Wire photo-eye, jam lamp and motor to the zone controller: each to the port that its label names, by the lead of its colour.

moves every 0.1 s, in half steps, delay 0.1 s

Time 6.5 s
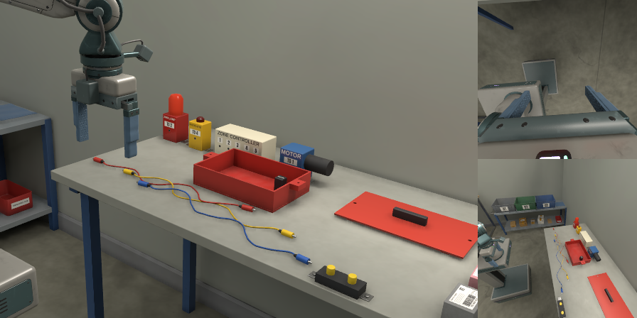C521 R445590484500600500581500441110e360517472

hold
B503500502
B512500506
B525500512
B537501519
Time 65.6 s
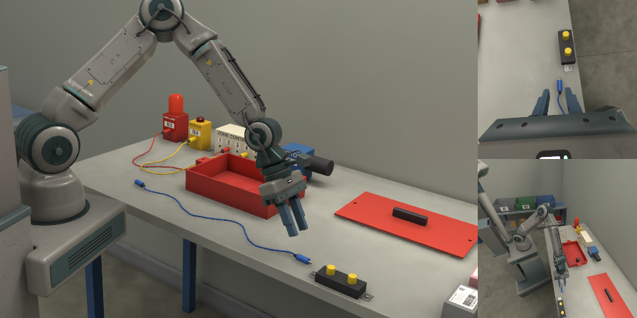C521 R541655533537587468435500424031e459546583

R506514494500504500500
R501506499500502500500
R500504500
R500502500
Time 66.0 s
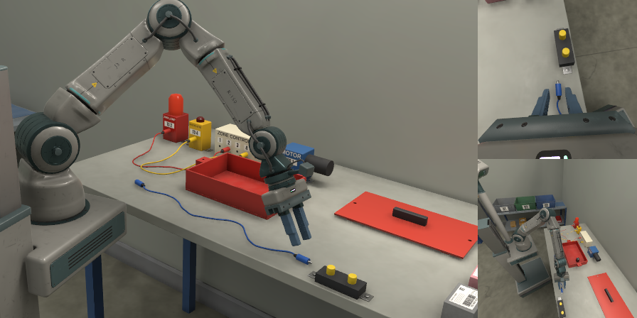C521 R542658532537587467433500426031e463550583

hold
hold
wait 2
R501506499
R503516494500502500500
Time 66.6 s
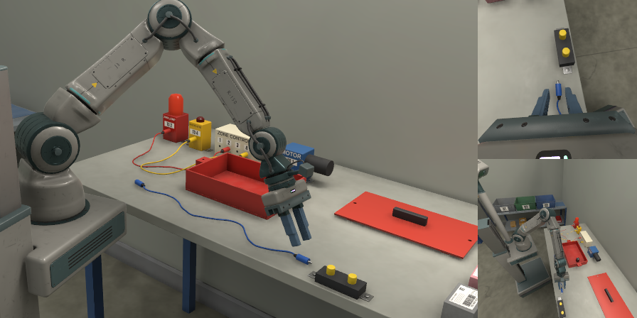C521 R542659532537587467433500426031e463550583

R504528493
R506536494500502500500
R503536497
R500532497
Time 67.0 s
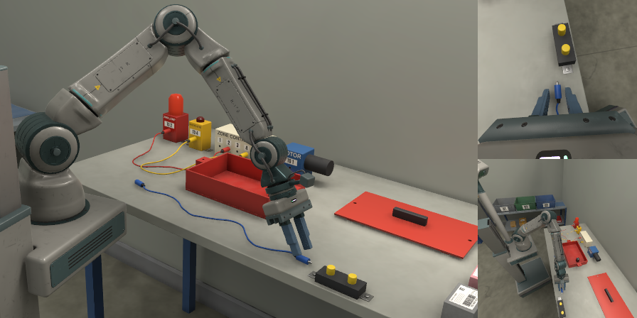C521 R543665530536587466432500426031e466553583

R497522500
R499512499
hold
R500504500
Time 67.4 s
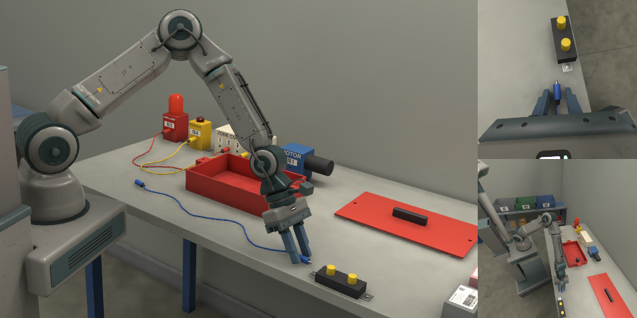C521 R543669530537587466432500426031e469556582

hold
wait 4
R500504500500500500470
hold
hold
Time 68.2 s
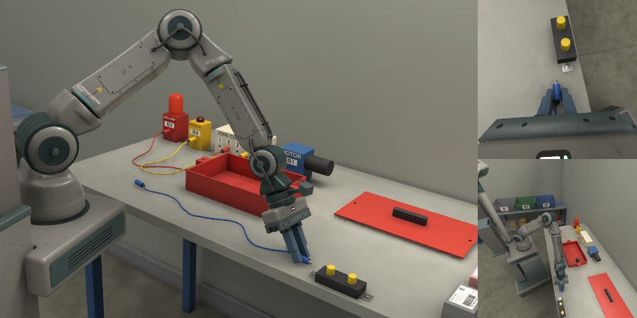C521 R543669530537587466432500426014e469556582

hold
R501496501500498500500
R503480503500492500500
R496452510500482500500
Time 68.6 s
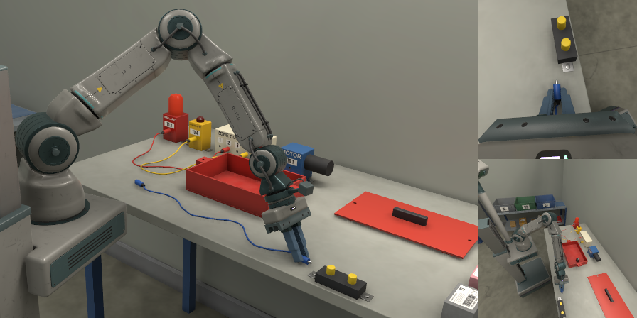C521 R543668530537587466433500426013e469555582

R483424523500470500500
R463424547500464500500
R439448575501462501500
R422472595500462500500
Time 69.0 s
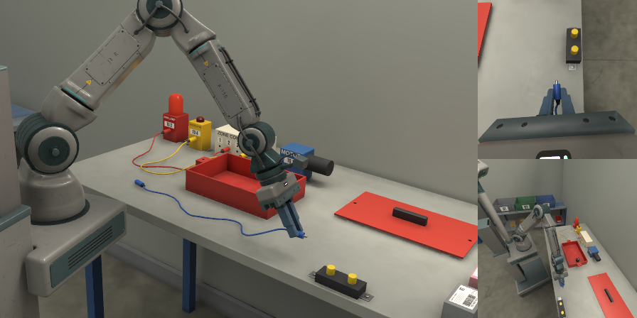C521 R538655537544587476451500413013e459542575

R415482602500464500500
R413486602500466500500
R414486600499466501500
R412486599500466503500
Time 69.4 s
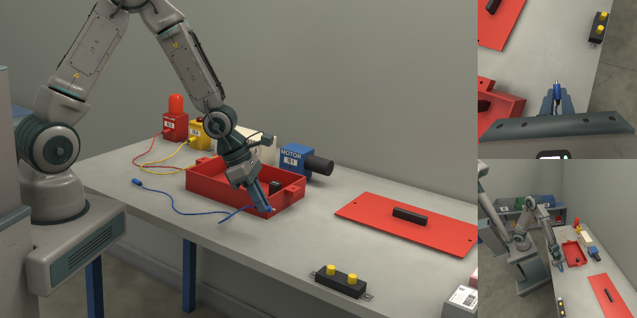C521 R520651559549586488476500403013e442530574

R414486600501466501500
R414486600500466500500
R414486600500466500500
R421486607500464500500
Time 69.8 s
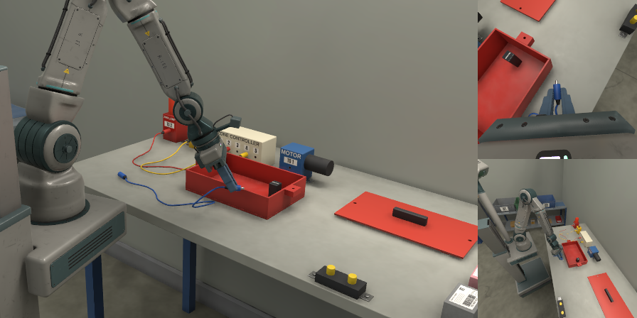C521 R501648580550587500501500400013e426524576

R437484614500460500500
R467482624501456501500
R501482629501454501500
R539484621501456501500
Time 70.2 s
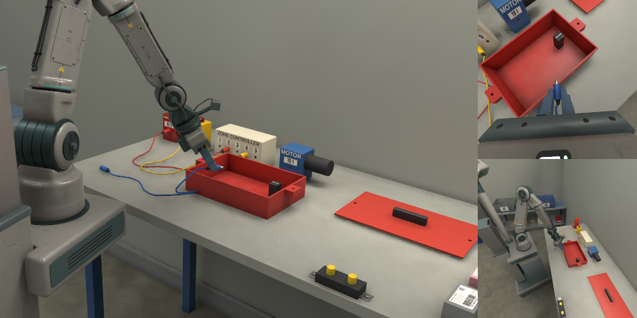C521 R490645605548587515530500405013e415522578

R567486612501460501500
R586484600501464501500
R593484593501464501500e586532506
R596490588503466500500
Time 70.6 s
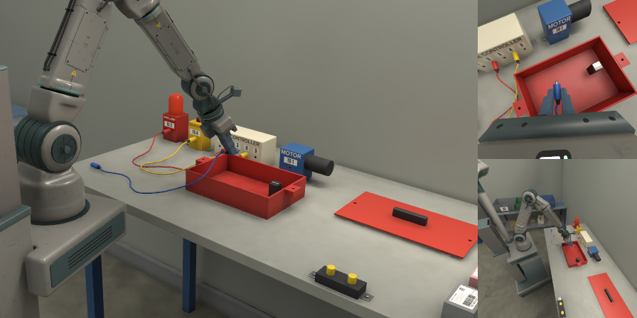C521 R505641628541587527556499417013e428526579

R595498581503468500500
R593512562503472500500
R586528541501478499500
R575542520501484499500
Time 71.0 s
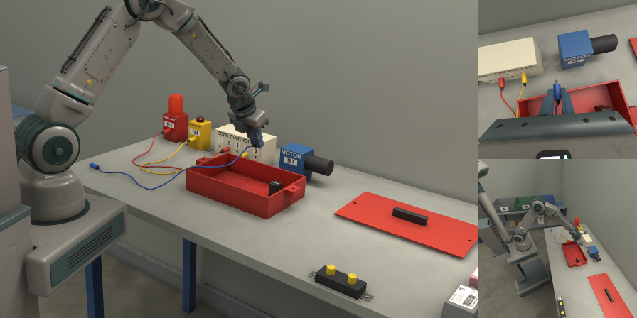C521 R523642643533587536573500432013e446535582

R561550503503488500500
R549550489503494500500
R538548484501498499500
R529544484500498500500
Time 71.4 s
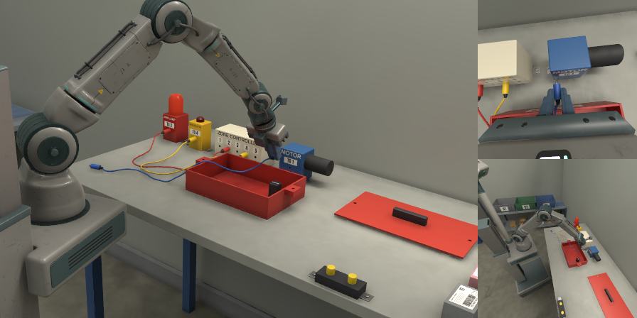C521 R535652644531587539578500438013e461546581

R524542484
R520534483
R511520491
R506510494
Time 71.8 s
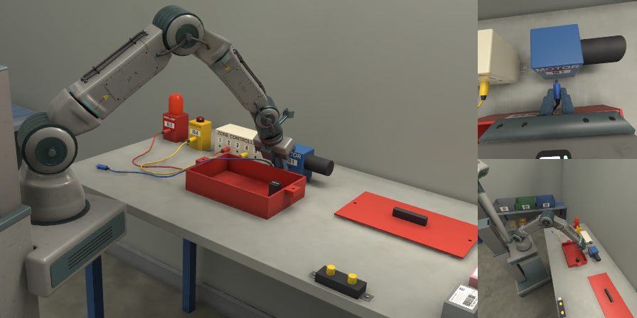C521 R540660641530587539579500438013e468552579

R503506497
hold
hold
hold
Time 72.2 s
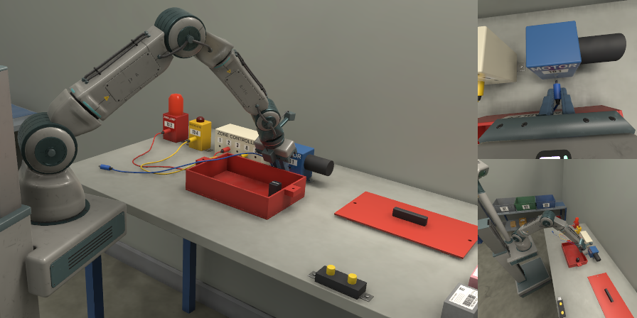C521 R541661640530587539579500438013e469554579

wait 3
R501498501507500493500
R504494504515500487500
R506494503513500490500
R504496504
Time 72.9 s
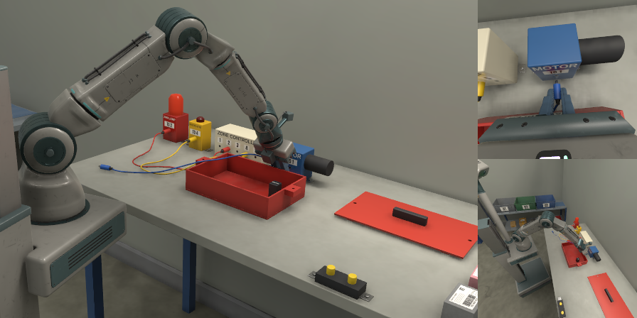C521 R541661641534583543579500438013e470553575

R504500510
R507500510
R510500510
R510500513
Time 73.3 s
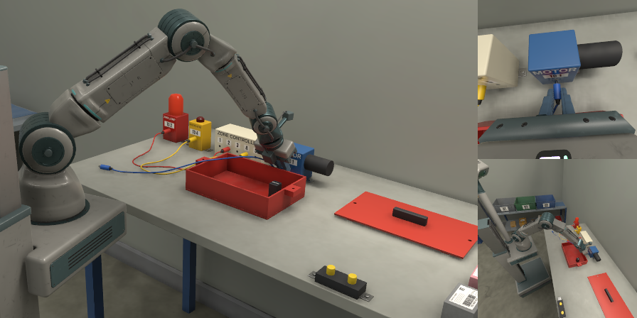C521 R542661642535582545579500439013e471554574

R512500514
R513500515
R514500517
R514498517
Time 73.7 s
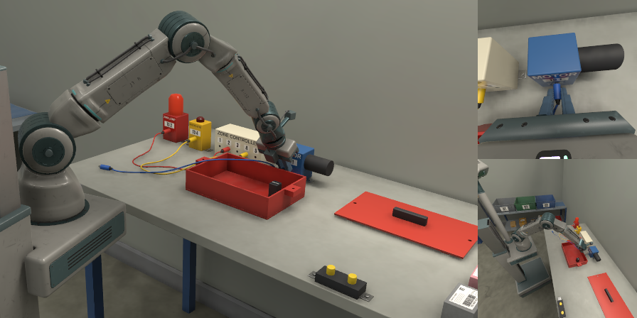C521 R543661643534583545579500439013e472555576

hold
R513498515
hold
hold
R514500517
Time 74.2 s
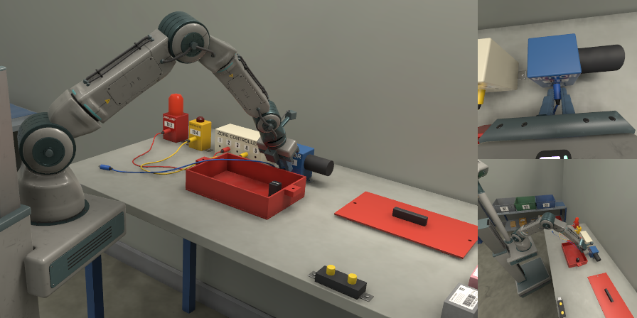C521 R544661644534583544579500439013e471556577

R516500518
R517500520
hold
R517500520
hold
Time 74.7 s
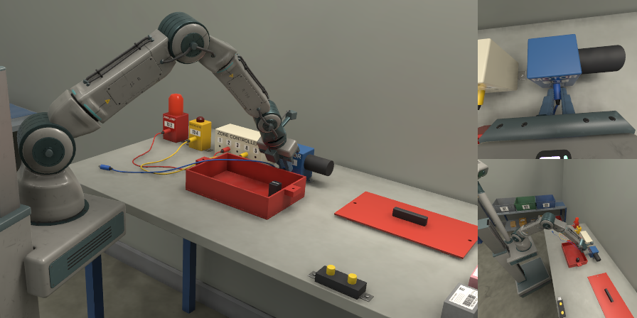C521 R544661644534583544579500439013e472556577

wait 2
R514502520
R514504520
hold
R513504518
hold
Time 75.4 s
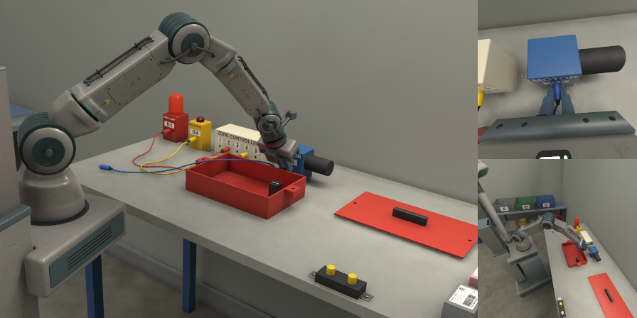C521 R544661644534583544579500439013e472556577

hold
hold
R507500510
R501498501
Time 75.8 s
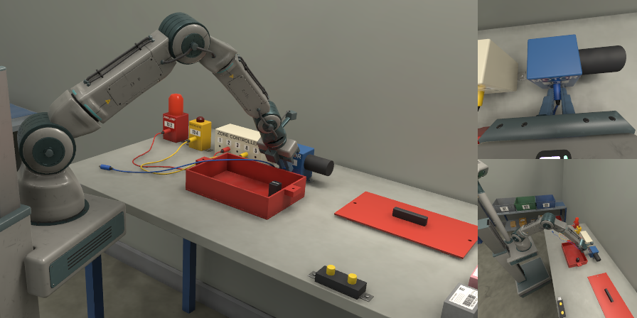C521 R544661644534583544579500439013e472556577

R499498499
R496498496
hold
hold
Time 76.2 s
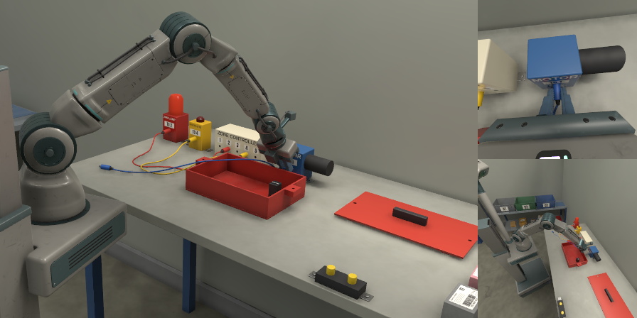C521 R544661644536582545579500438013e472556576

R499498499500500500500
hold
hold
hold
R500500500
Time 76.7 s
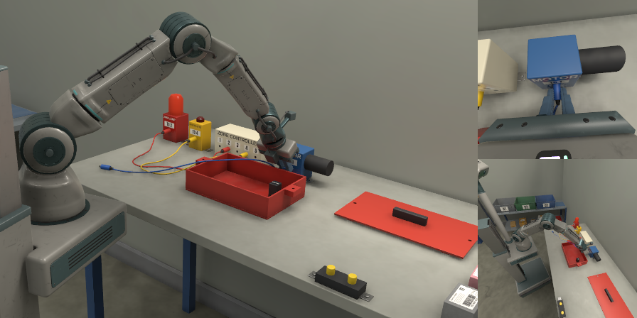C521 R544661644536582545579500438013e472556576

hold
hold
hold
R500500497500500500518
hold
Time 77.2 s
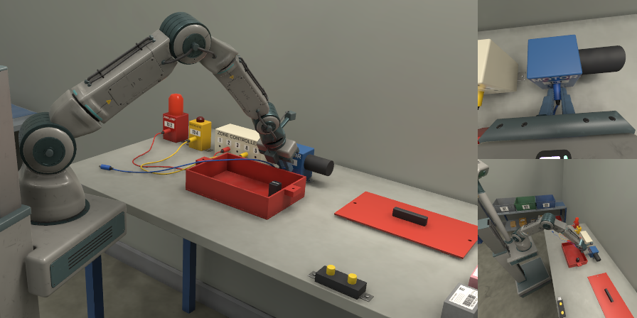C521 R544661644536582545579500438013e472556576

R500498500
R497488500500498500500
R493474496500496500500
R489446492500492500500
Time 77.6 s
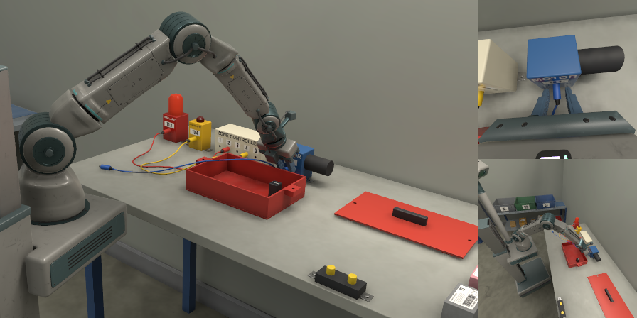C521 R544660644535582545579500439031e472555575

R483416489500486500500
R456412488500476500500
R416430486499464501500
R385456486499454501500
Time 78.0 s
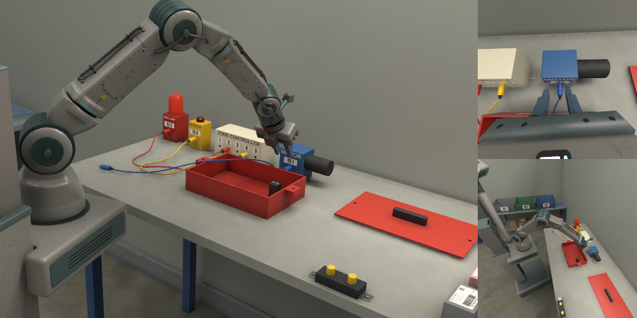C521 R539646642531582549585499447031e466546568

R370478488499448501500
R364490488499448501500
R363496489496448501500
R361498491497448500500
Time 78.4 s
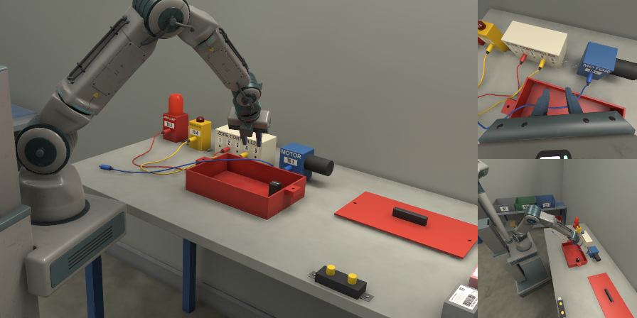C521 R513640639512583555598500480031e460538554

R360502495497448500500
R363506498499448501500
R363510506497448500500e489492500
R364516514497448500500e493496516
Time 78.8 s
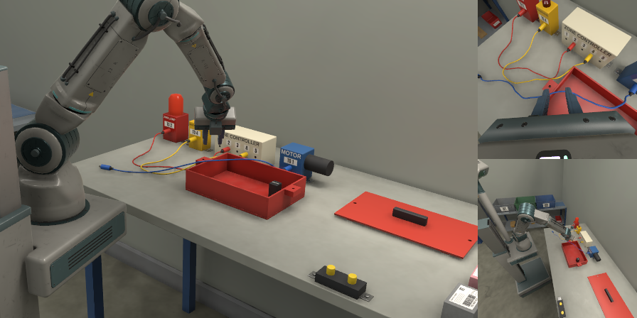C521 R484640638491584553599499517031e456534548

R365522519497448500500
R369528523497448500500
R370530528497450500500
R372530529497452500500
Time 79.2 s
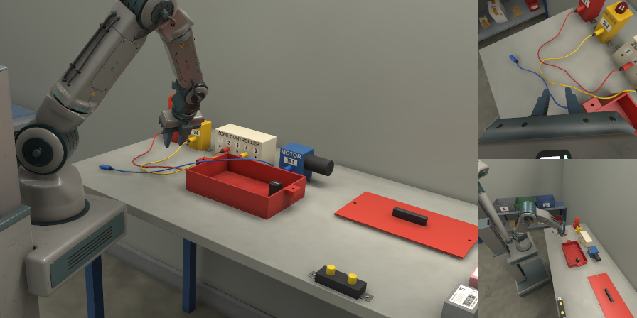C521 R456644641473585545585499553031e456534553

R373530530499452499500
R377532529499452499500
R382532527499452499500
R397534523499458499500
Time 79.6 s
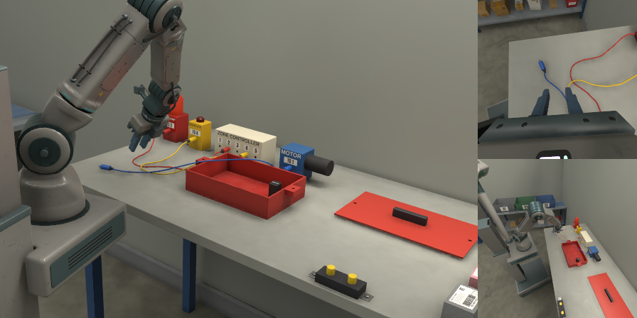C521 R429651647460586531561500579031e457538568

R418538518500464500500
R445532514500474500500
R473520508500486500500
R489510503500494500500
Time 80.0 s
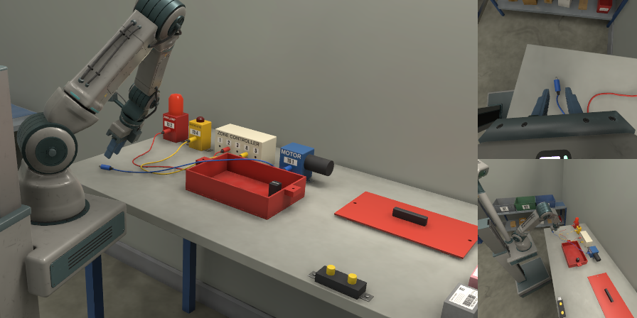C521 R411659652454587519538500593031e457544583

R496506501500498500500
hold
hold
hold
